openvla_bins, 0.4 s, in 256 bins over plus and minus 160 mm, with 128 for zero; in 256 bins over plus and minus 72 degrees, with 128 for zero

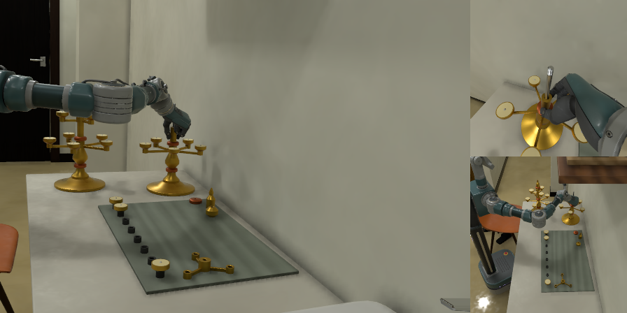R -209 -71 1737, -25 74 63, 92 -2 39, 8, tips 16 29 124, 16 60 125, 7 45 63, -10 43 56, -22 42 51. Base. Camera 495, 7 -98 -20

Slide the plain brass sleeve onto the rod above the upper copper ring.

128 127 128 128 128 128 27 127 111 133 125 144 134 128 128 128 128 128 128 128 128 128 128 128 128
